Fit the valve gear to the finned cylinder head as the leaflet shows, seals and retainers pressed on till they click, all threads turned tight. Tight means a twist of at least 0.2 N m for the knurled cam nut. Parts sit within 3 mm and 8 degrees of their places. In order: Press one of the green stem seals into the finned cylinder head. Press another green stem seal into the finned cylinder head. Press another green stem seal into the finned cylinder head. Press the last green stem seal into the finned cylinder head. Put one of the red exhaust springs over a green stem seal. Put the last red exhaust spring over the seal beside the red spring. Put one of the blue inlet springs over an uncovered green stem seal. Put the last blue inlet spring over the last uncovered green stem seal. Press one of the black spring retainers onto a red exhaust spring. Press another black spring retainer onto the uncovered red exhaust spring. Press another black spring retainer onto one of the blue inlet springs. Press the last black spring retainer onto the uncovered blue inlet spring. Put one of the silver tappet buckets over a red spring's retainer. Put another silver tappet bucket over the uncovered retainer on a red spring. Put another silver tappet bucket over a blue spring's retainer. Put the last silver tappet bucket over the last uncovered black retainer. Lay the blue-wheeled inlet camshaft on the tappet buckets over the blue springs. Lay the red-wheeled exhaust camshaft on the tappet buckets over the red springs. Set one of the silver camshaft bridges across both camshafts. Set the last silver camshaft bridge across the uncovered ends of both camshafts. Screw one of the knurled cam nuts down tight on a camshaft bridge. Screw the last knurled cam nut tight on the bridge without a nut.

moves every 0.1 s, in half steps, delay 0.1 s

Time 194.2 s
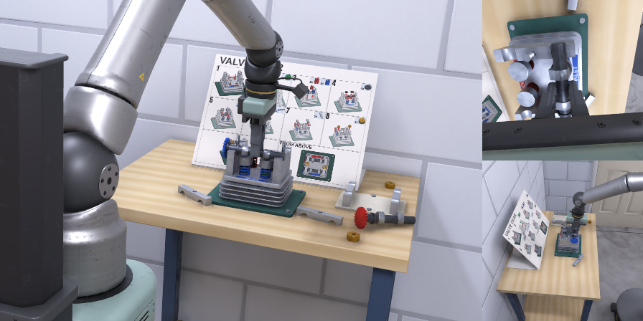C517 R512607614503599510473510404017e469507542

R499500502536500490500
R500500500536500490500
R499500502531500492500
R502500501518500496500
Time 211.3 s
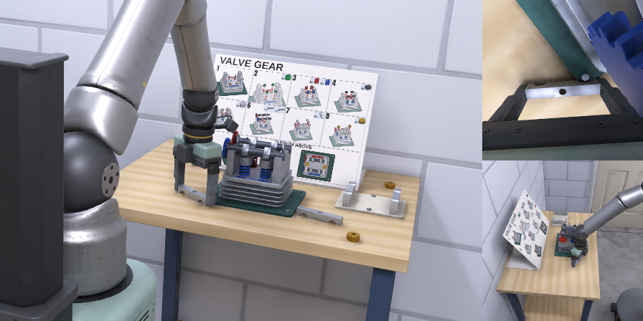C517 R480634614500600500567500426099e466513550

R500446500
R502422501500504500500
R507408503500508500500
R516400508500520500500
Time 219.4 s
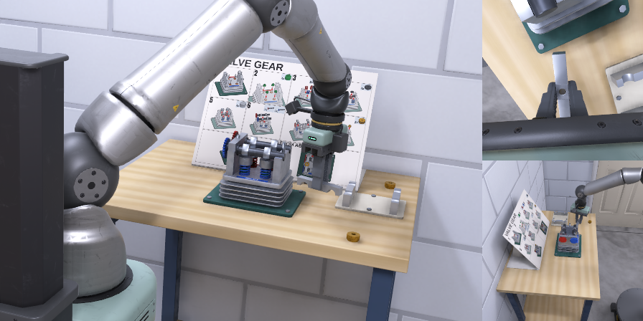C517 R545615599500600500560500580016e503519529

R465412536500564500500
R461422543499574502500
R457436546497580501500
R457452546498582499500
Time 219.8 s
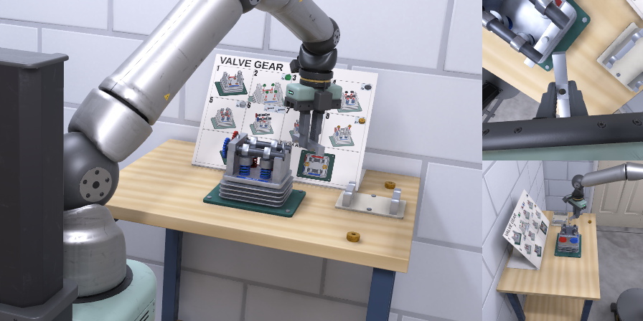C517 R537596607500600500592500540016e493513532

R457472546500584500500
R458494544500580500500
R469522531500556500500
R485538518500530500500
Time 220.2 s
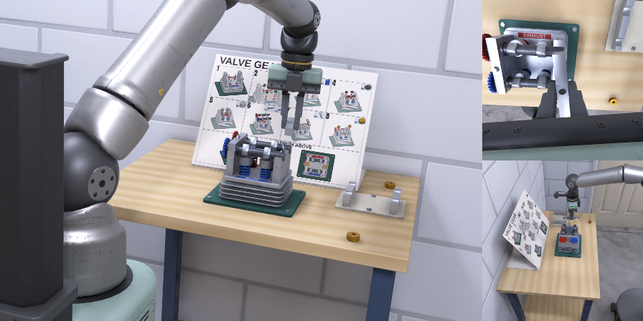C517 R528592617500600499598500482016e486513539

R496528505500514500500
hold
R498498499
hold
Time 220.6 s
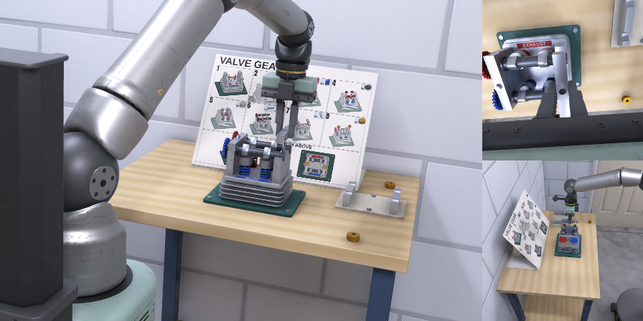C517 R526597618500600499596500472016e485515542

R500502500
R500504500
R500508500
R500514500
R500520500
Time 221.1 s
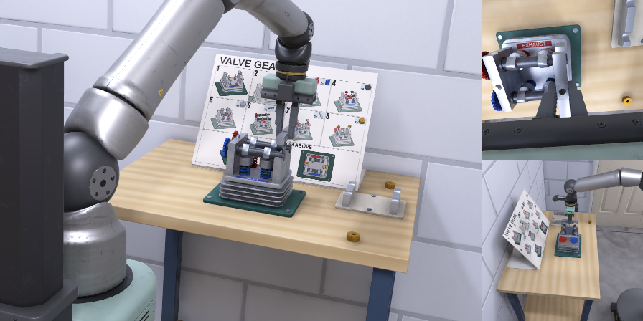C517 R526598618500600499596500472016e485515542

R500528500e511506500
R500532500
R503524499
R500512500
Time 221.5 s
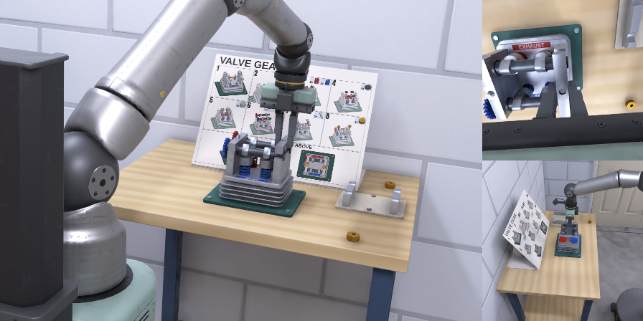C517 R526603618500600499596500472016e487517543

hold
hold
R500502500500500500510
R500502500500500500509
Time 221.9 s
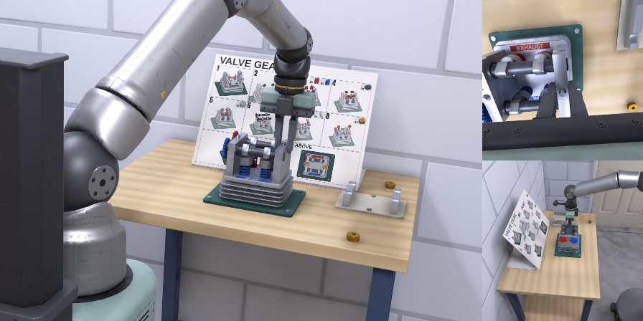C517 R526605618500600500596500473016e487517543

hold
hold
R500486500
R500462500
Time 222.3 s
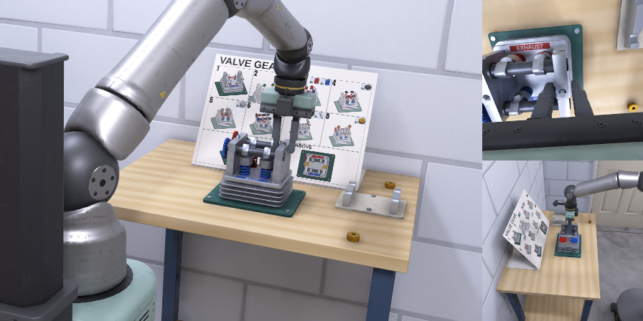C517 R526605618500600500596500472025e487517543

R504438495500494500500
R509424486500484500500
R521440472500464500500
R535478453500438500500
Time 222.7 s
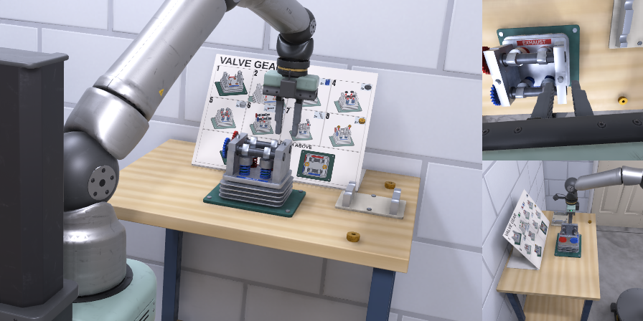C517 R527593617500600500598500478025e486513540

R545512442500424500500
R549530437500420500500
R546538438500418500517
R546542438500418500500
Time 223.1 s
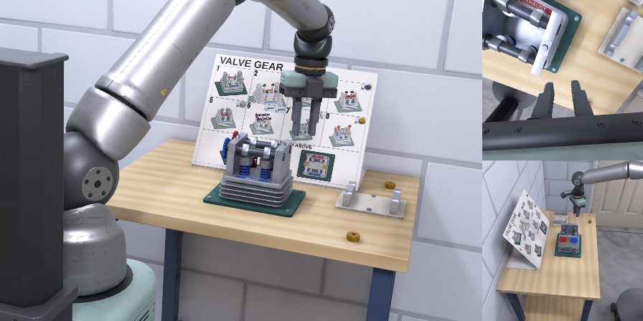C517 R536593605500600500595500530025e491510531

R546546438500420500500
R546550438500420500500
R546552438498418499500
R546554438498418499500
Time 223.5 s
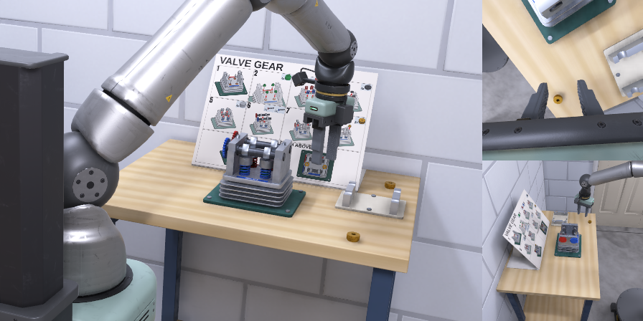C517 R547603592500600500560500580042e499511522

R546558438500418500500
R548560439500420500500
R541556447500430500500
R529546462500448500500e535526468
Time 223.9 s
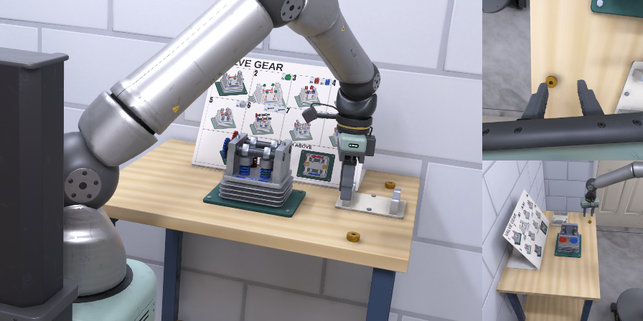C517 R557616578500600500502500600042e508516513

R515530478500470500500
R505514491500488500500
hold
hold
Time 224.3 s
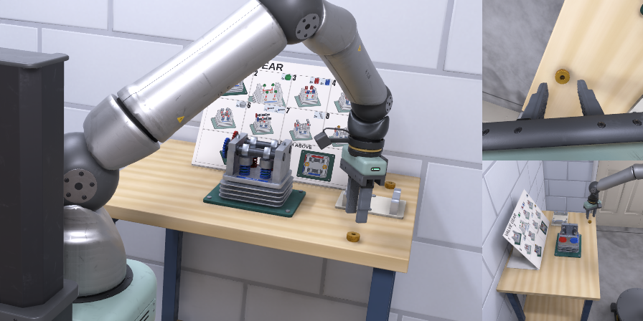C517 R561623572500600500476500597042e514520509

hold
R502518501
R502536501
R500544500
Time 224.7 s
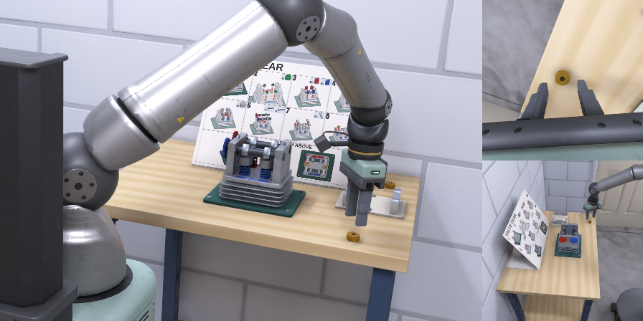C517 R561626572500600500476500597042e514521509

R500540500
R500532500
R500520500
R501508498
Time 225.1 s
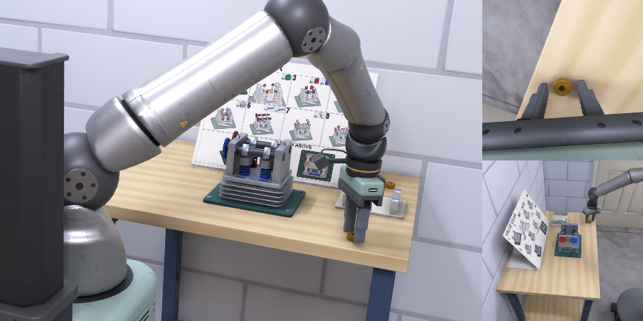C517 R561634572500600500476500597042e517525511

hold
R500500500500500500460
hold
hold
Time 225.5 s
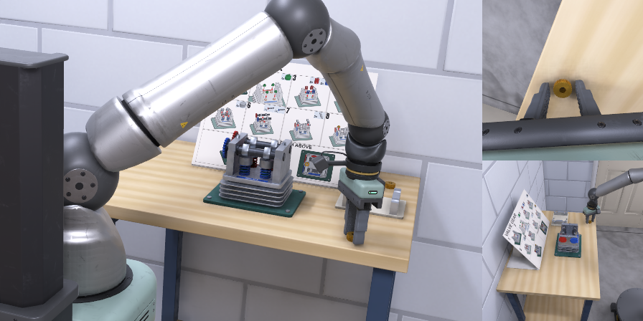C517 R561634572500600500476500597025e517525511

hold
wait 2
R499476502
R496450505500498500500
R487426517500494500500
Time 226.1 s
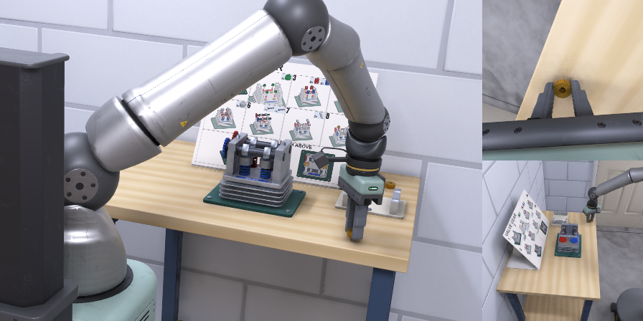C517 R561631572500600500476500597024e516524511

R478416530500490500500
R467418543500488500500
R459426553500484500500
R454434562500480500500
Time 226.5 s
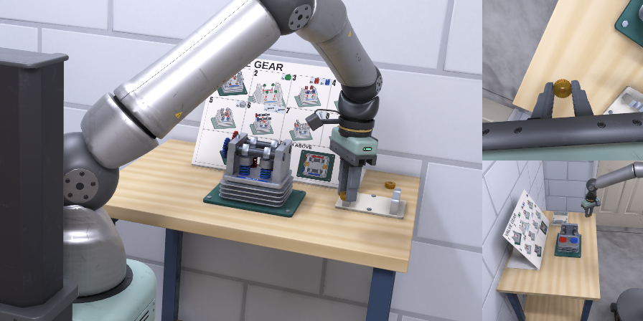C517 R555613580500600500468500595024e510517511

R450440565500480500500
R449448569500478500500
R445456573500478500500
R444464575500478500500
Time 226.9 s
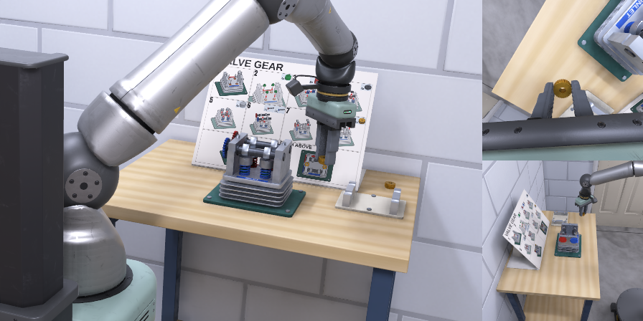C517 R544600595501600500453500588024e505514517

R444468577500476500500
R442478576502476501500
R442490575502476501500
R458506557500482500500
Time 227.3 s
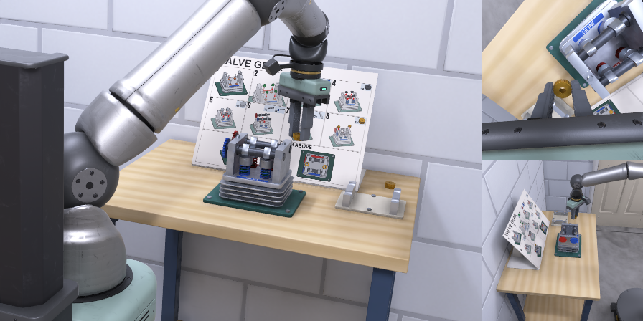C517 R532594611500600500438500578024e502517527

R473518537500488500500
R487514517
R496504505
hold
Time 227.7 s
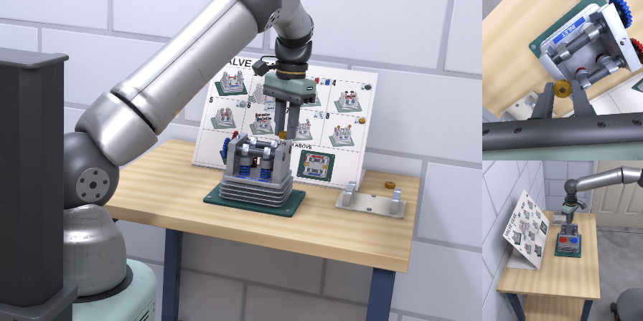C517 R526597619500600500432500573024e500520534

hold
hold
R500504500
R500508500
R502512501
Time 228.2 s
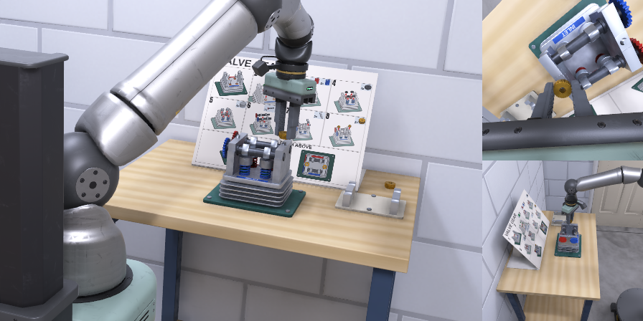C517 R526597619500600500432500573024e500520533

R502514501
R500510500
hold
hold
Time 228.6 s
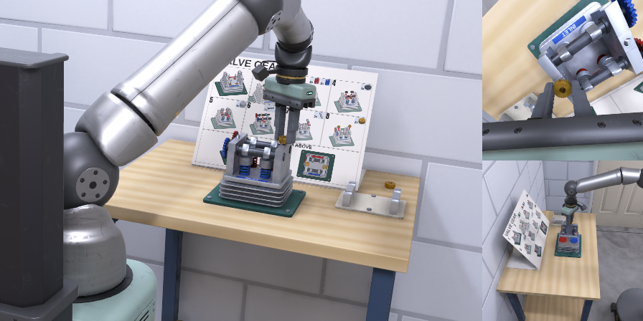C517 R527599619500600500432500573024e501521534

R500502500500544500500
R500502500500590500500
R500502500500606500500
R500502500500606500500e484492509
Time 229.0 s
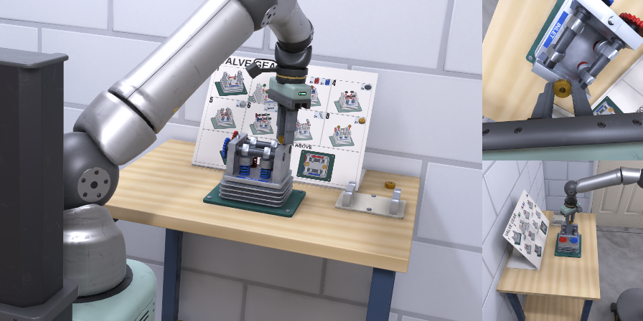C517 R527599619500600500469500595024e499520535

R500502500500606500500
R500502500500606500500
R499502502500606500500
R499502502500606500500
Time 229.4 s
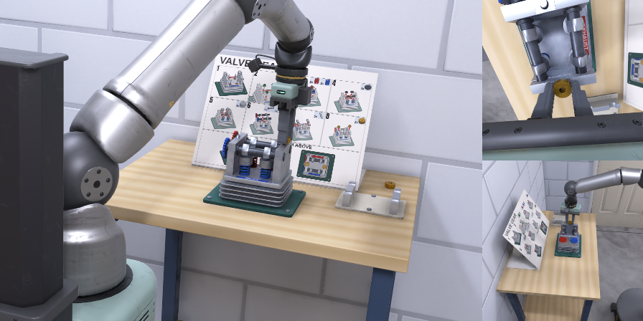C517 R527600618500600500548500588024e494518537

R499502502500606500500
R499502502500606500500
R501502503500606500500
R501502503500606500500
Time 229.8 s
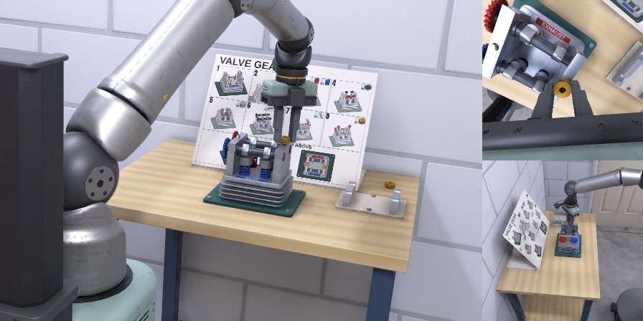C517 R526600618500600500597500526024e489516540

R501502503500606500500
R501502503500606500500
R501502503500606500500
R501502503500606500500
